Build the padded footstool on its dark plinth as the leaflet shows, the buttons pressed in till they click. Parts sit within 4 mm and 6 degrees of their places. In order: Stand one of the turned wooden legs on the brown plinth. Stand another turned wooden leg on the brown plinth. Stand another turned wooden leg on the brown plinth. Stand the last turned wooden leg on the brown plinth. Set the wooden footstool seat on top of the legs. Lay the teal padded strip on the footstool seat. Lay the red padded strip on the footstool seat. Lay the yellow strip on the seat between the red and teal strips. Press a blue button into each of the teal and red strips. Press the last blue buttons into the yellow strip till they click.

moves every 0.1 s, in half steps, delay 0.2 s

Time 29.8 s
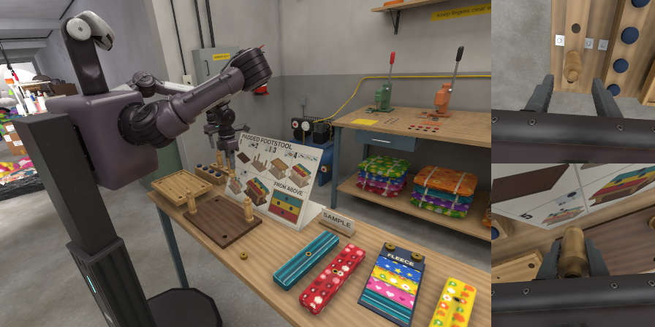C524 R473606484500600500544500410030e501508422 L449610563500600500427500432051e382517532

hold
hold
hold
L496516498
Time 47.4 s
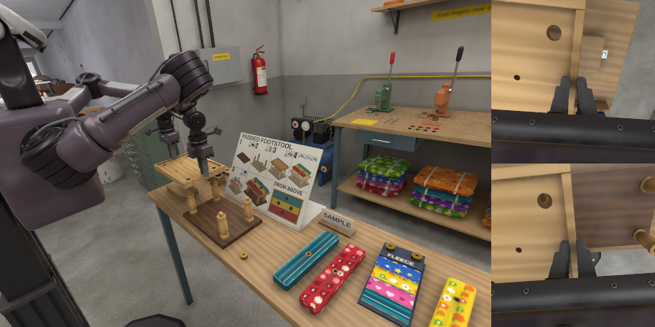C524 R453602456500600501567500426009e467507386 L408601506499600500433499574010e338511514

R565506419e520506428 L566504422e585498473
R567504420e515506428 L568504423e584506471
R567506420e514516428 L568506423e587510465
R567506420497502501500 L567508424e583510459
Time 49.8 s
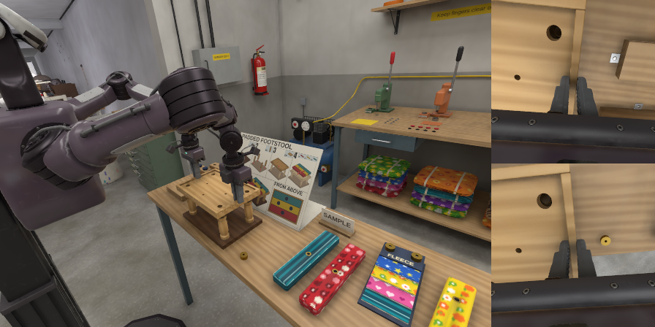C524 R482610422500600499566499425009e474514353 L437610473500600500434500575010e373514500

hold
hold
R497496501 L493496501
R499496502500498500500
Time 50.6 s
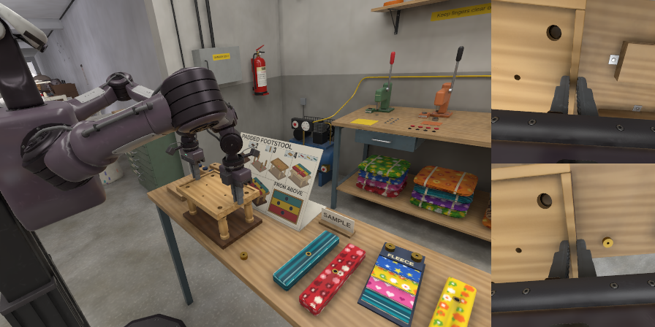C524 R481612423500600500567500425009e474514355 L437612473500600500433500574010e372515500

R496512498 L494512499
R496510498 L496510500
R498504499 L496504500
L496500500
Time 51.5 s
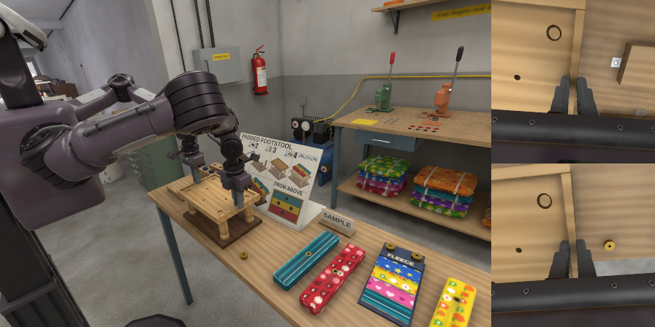C524 R481616423500600500567500426009e475516356 L436615473500600500433500574010e373516500

hold
hold
hold
R495496502 L497496501
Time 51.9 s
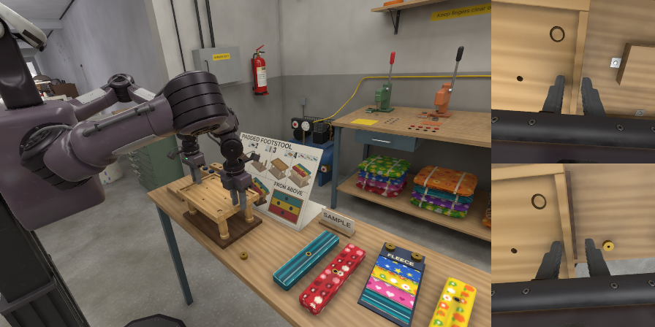C524 R482616422501600500567500425031e475516355 L436615473499600500433500574030e374516500

R493480501 L497480501
R498460499500500500540 L498460499501498498537
R520458489502500501540 L496452498501494498500
R545470476502500501540 L494456498500488500500
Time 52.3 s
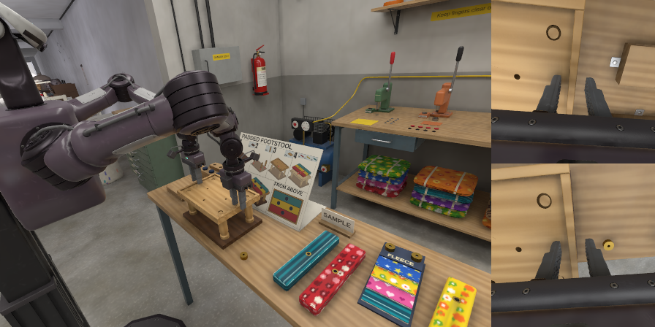C524 R482614423501600500567499426031e474515355 L437614473499600500433500574032e373516500

R567494466500500500540 L496474498500478500500
R578516460500502500537e501506494 L500492500500472500500
R580530456e504520491 L499500502500468500500e505496493
R574534454e507534488 L497500501500468500500e505486489
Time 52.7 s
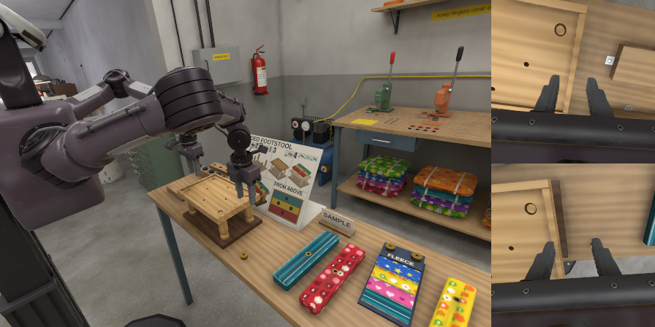C524 R491608418500600501567500426055e474514350 L436605473500600500426500567043e371512500

R569538447499502497500e508540491 L496498498500468500500
R567540446e508540492 L494498498500470500500
R564542447e507538499 L496498500500476500500
R566542448500502500500e506538501 L496500500500482500500
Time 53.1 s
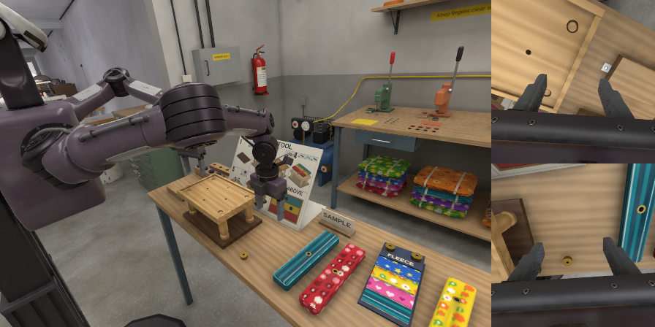C524 R508616408500600500566500425078e475520346 L437605473500600500412500547069e371511500

R566542448 L497500501500490500500
R561540448e507534514
R550532458501502498500
R537522470
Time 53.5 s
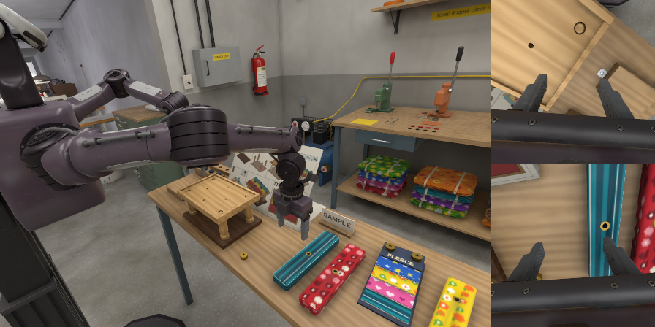C524 R524626396499600500565501424078e476528345 L437605473500600500406500534069e371512500

R518508484
hold
R496498500
hold
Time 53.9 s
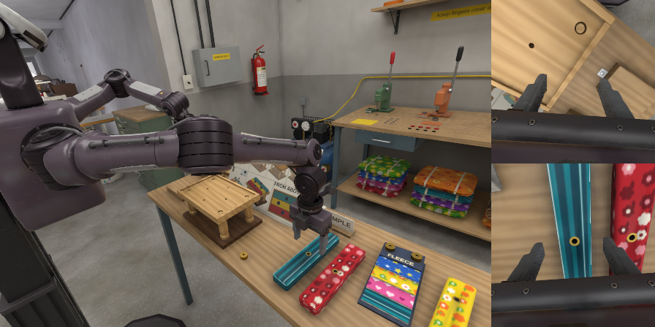C524 R533632389500600501564501423078e477533348 L437606473500600500406499534069e371512500

hold
hold
L496500500
R494496504 L493500501
hold
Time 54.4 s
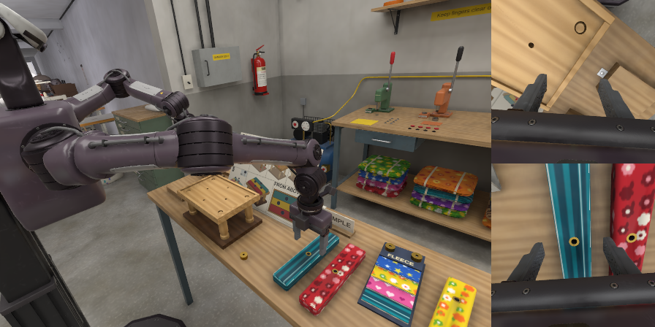C524 R533632389500600501564501423078e477533348 L437605473500600500406500534069e371512500

hold
L497498501
R496498498
R495504496
R492516492
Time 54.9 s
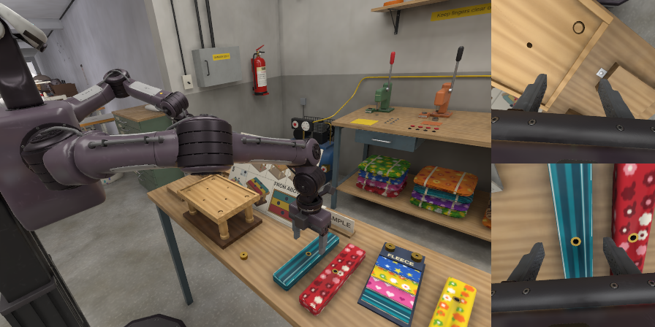C524 R532632389500600501564500423078e477533348 L436606473500600500406500534069e371512500

R491526490498500499500
R494530493
R496530498e504526515
R496526500e503528512
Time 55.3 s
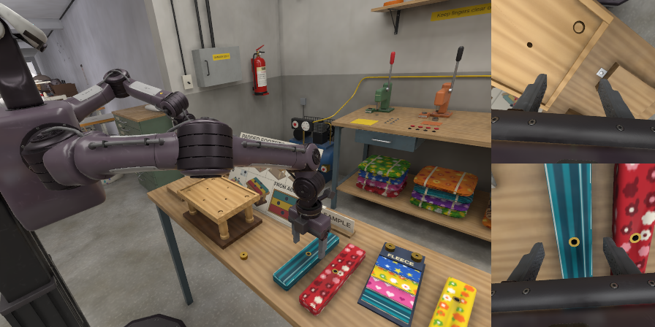C524 R532636388500600500564500423078e477534347 L436606473500600500406500534069e371512500

R496522498
hold
hold
hold
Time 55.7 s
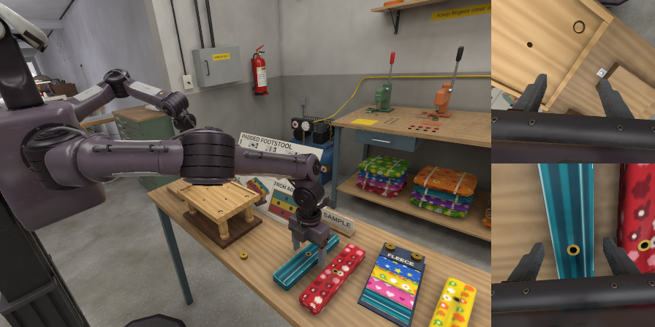C524 R532642388500600500564500423078e477539348 L436606473500600500406500534069e371512500

hold
R496498500500500500464
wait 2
R498498499
hold
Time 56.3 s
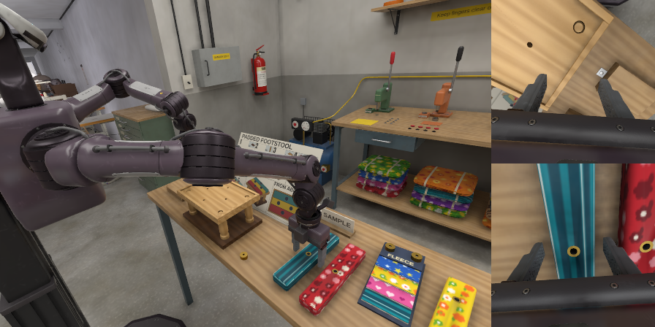C524 R532643388500600500564500423078e477539348 L436606473500600500406500534069e371512500

hold
hold
hold
R496490500 L489500500
R496470500 L474502495
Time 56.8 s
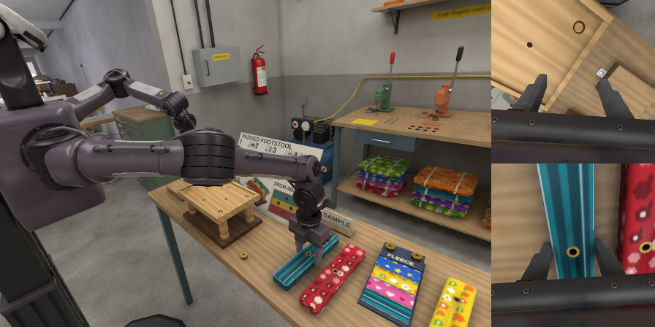C524 R532643388500600500564500423055e477539349 L436606473500600500406500534069e371512500

R496446500 L461502494
R493426501 L455500494
R488420508500496500500 L461500494
R480426517500482500500 L479500498
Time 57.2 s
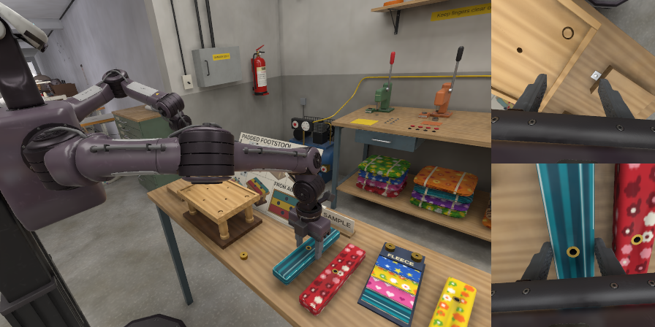C524 R532635388500600500564500423055e476536346 L431606473500600500406500534069e368512503

R474438530500470500500
R470446535501466503500
R466450538501464503500
R464448539500464500500 L496500500
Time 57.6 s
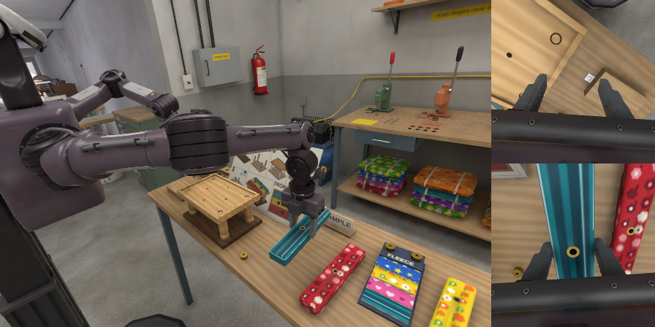C524 R528620393500600500576500434055e475530343 L427606472500600500406500534069e365512504

R461450540500464500500
R462454543502464501500e500476520
R462460543502464501500e500468526
R461466544502464501500e498464530
